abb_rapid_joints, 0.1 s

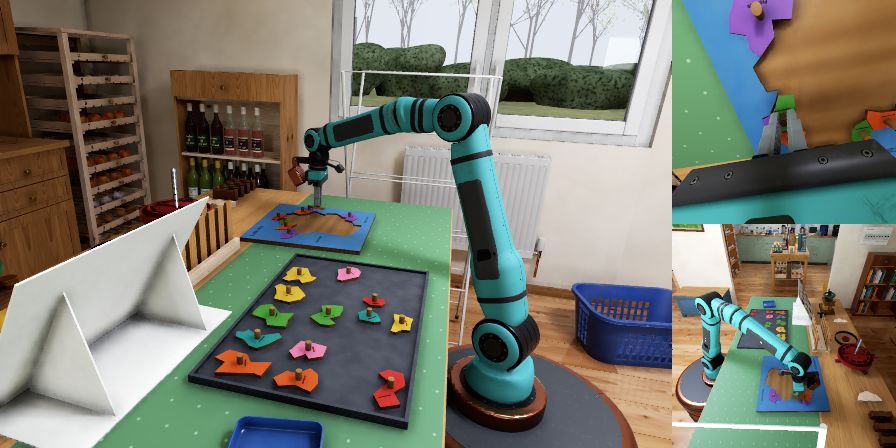R joints 35 16 92 0 72 -33, 677 -424 61, 0 0 -100, 3 100 0, 10. Camera 349 1089 527, 16 -93 -33, -98 -18 4
MoveAbsJ [34.6,16.3,92.0,0.1,71.7,-32.7], vmax, fine, tool0;
g_MoveTo 10.3;

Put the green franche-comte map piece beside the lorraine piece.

MoveAbsJ [34.5,16.3,92.5,0.1,71.2,-32.6], vmax, fine, tool0;
g_MoveTo 0.3;
